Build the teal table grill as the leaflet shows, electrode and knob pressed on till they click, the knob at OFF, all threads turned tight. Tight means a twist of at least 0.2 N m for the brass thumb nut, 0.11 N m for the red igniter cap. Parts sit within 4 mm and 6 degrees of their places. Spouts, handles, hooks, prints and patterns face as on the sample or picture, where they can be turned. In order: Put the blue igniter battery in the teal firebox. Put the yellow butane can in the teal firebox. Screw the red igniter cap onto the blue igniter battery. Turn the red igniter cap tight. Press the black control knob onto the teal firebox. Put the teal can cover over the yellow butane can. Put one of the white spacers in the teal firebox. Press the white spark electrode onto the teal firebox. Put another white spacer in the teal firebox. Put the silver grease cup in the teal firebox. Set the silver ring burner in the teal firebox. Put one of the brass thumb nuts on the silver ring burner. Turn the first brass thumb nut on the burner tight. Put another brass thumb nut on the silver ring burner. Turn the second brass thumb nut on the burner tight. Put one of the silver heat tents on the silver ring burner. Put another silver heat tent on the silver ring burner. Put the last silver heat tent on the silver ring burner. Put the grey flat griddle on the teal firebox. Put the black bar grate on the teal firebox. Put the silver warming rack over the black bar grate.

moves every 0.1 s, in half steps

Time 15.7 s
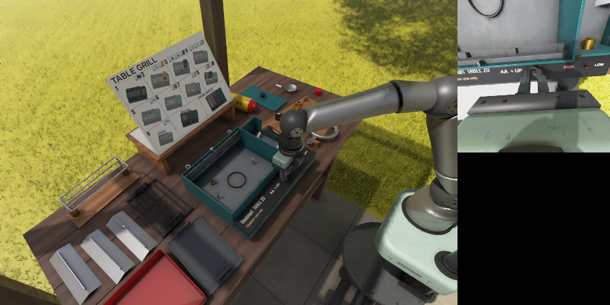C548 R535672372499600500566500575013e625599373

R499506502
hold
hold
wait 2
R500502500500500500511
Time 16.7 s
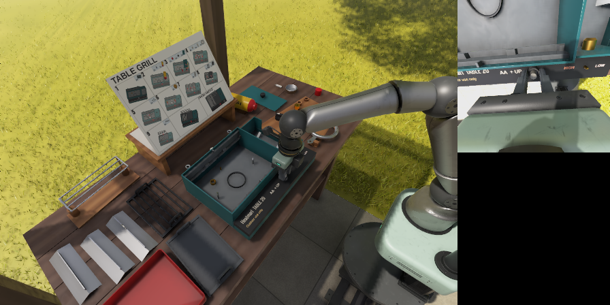C548 R535673373499600500566500575023e625600374

R500484500
R500464500
R499444506503498503500
R497430516507498508500
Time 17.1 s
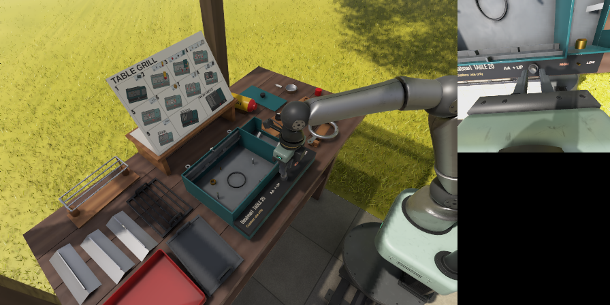C548 R535663374497600502565501576024e626599373

R493436545510498511500
R488456576513496515500
R482484604514494517500
R479502618515494520540
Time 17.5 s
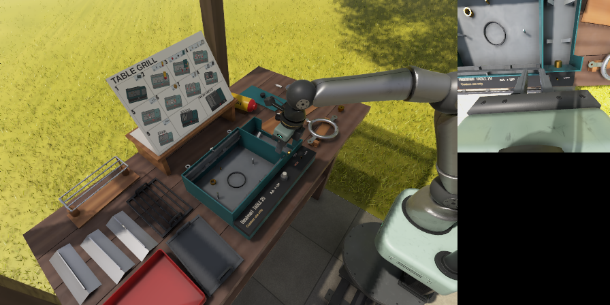C548 R532656392486598511563500578024e630597374

R479512629516494523540
R481512630516494523540
R481512630516494523522
R479514629516494523500
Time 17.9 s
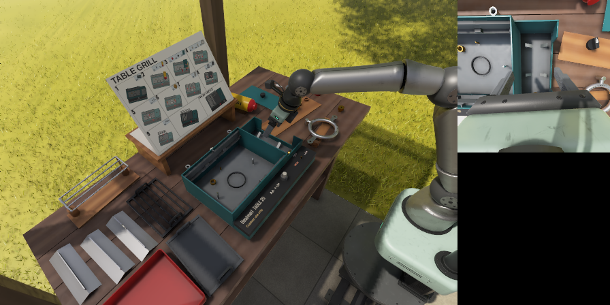C548 R528659420469593522559501581085e632597380

R480512627516494523500e504512546
R479514629515496520500
R479512629515496520500
R478512626512494521500
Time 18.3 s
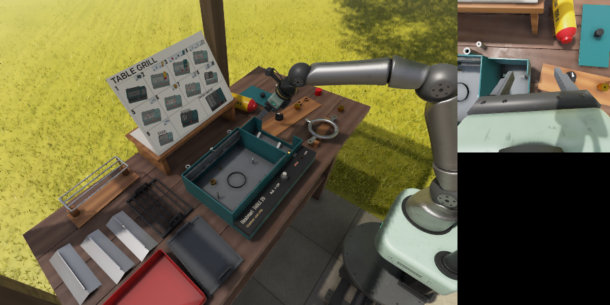C548 R524661449455584531556500583085e632601391

R482512628511494520500
R481514625511496518500
R475520614510496516500
R470530600509498515500
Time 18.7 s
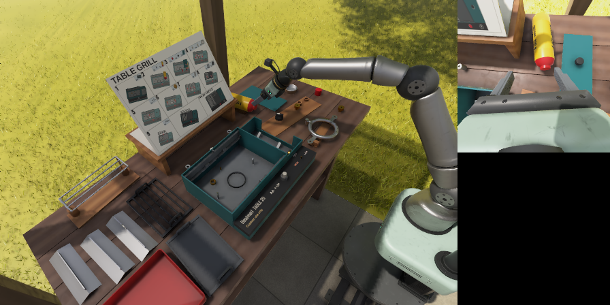C548 R520665475444575535553500585085e630610405

R468540576
R469542550
R471534526
R480522515
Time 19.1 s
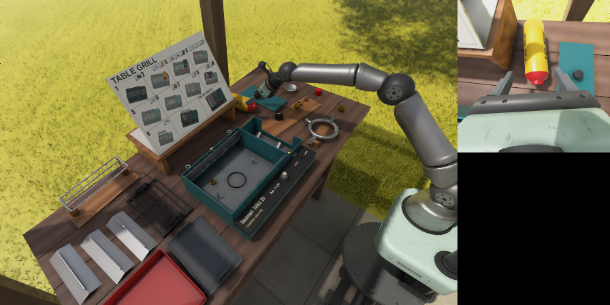C548 R514673485442573536553500585085e623621413

R489510506
hold
hold
hold
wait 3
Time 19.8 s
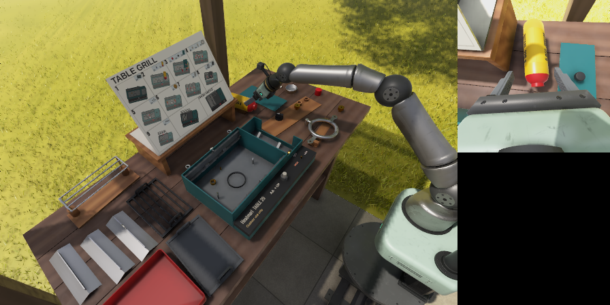C548 R513674486442573536553500585085e622622414

R494510508
R488522517
R482530520
R480528520
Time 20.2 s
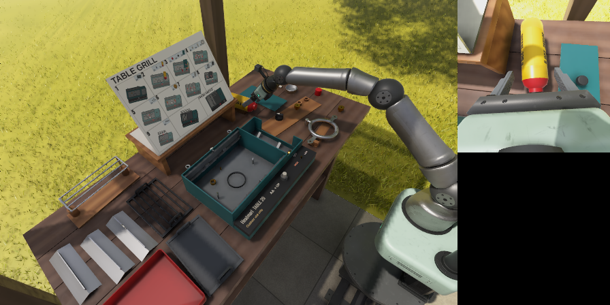C548 R510678489442573536553500585085e619627416

R479528517
R478528514
R479526512
R479528512
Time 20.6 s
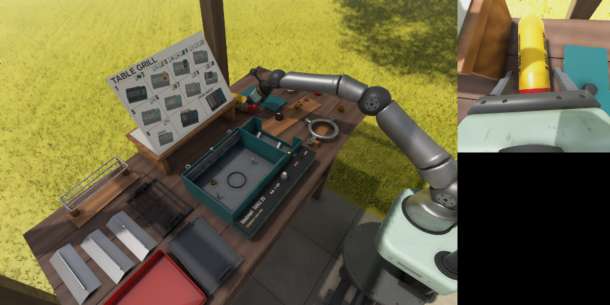C548 R506684492442573536553500585085e614635418

R484522510
R488516508
R494506504
hold
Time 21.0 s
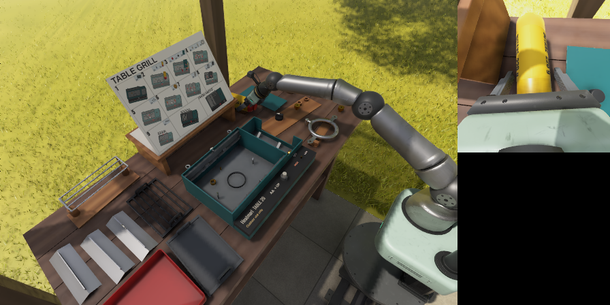C548 R504687494442573536553500585085e611640419

R499500502
R497500501500500500460
R498500499500500500460
R501498498500500500460
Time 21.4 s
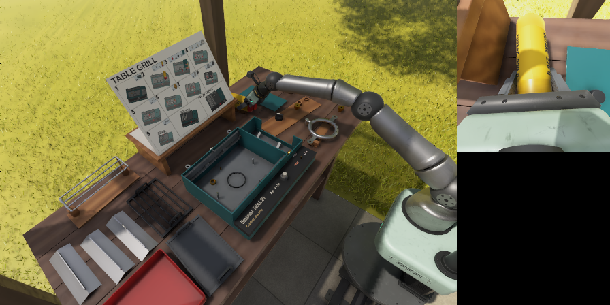C548 R503687494442573536553500585064e610641419

R502500501500500500490
R500500500500500500490
R500500500500500500490
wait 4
R503484499
R507466494500502500500
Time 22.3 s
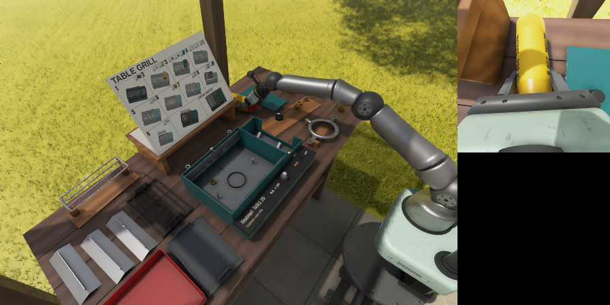C548 R504687494442574536553500585064e611640419

R522450479
R542448462501504503500
R563444447501508503500
R577446432500510500500
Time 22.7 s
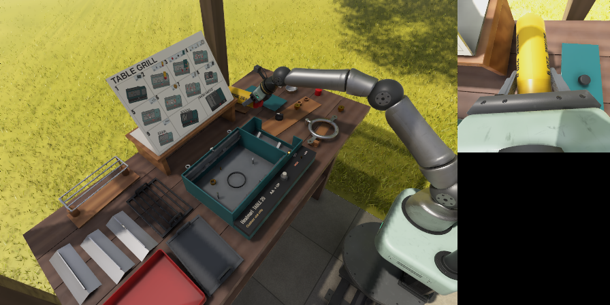C548 R512676486443573538556500583064e620623413

R584456422500510500500
R585470415500510500500
R583486415501510498500
R575496418500508500500
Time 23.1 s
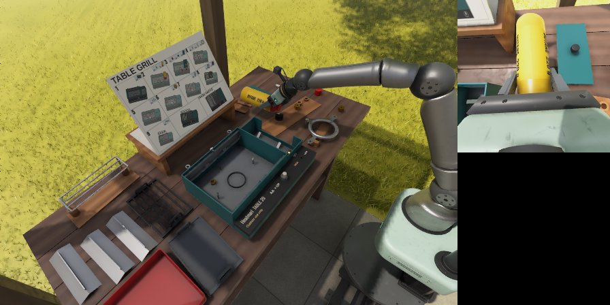C548 R530670468446573543563500578064e634602394

R559504428498506499500
R542508440498506499500
R515526458500504500500
R498544475
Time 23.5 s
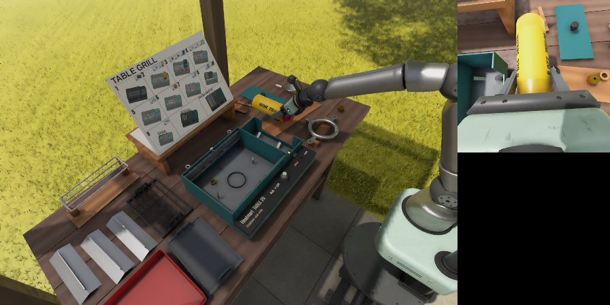C548 R539672454448573545566500575064e640595383

R492554488500502500500e477510503
R496552494
R498540499
R500528500
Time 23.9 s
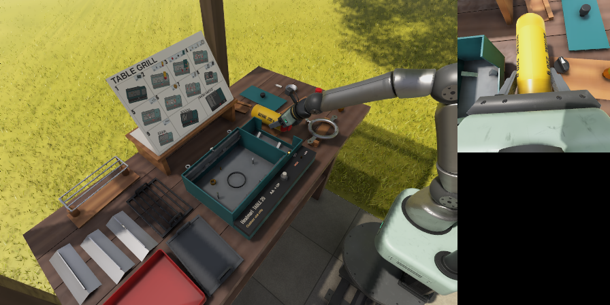C548 R538684453449573545567500575064e635597383

R500518500
R500514500
hold
R500502500
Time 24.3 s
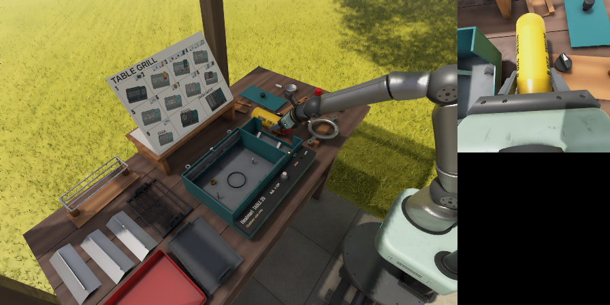C548 R538687453449573545567500575064e633598383

R500500500
hold
hold
R500502500500500500512
hold
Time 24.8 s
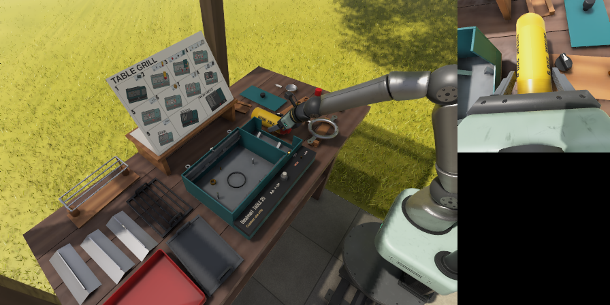C548 R538687453449573545567500575076e633598384

hold
hold
R499500502498500495500
R498502504491500487500
